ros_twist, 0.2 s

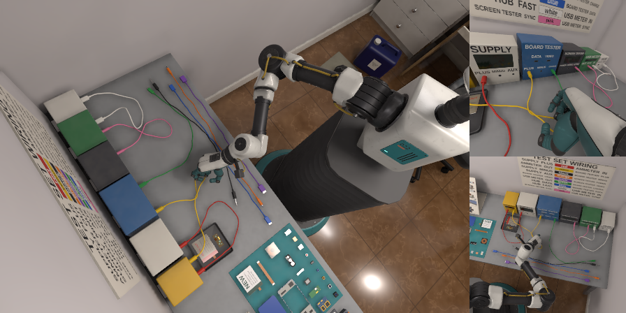R 394 -458 65, 38 18 -91, 44 -90 1, 12, tips 17 28 107, 18 66 108, 6 43 75, -10 40 66, -21 39 59. Base. Camera 641 -415 1118, -35 0 -94, -51 84 18

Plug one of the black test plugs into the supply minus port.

twist: {linear: {x: -0.083, y: 0.174, z: -0.030}, angular: {x: 0.01, y: 0.02, z: 0.72}}
gripper: {position: 0.012}
thumb: {thumb_x: 0.000, thumb_y: 0.000, thumb_z: 0.000}
index: {index_x: 0.000, index_y: 0.000, index_z: 0.000}
middle: {middle_x: 0.000, middle_y: 0.000, middle_z: 0.000}
ring: {ring_x: 0.000, ring_y: 0.000, ring_z: 0.000}
little: {little_x: 0.000, little_y: 0.000, little_z: 0.000}
cmd_vel: {linear: {x: 0.000, y: 0.000}, angular: {z: 0.00}}
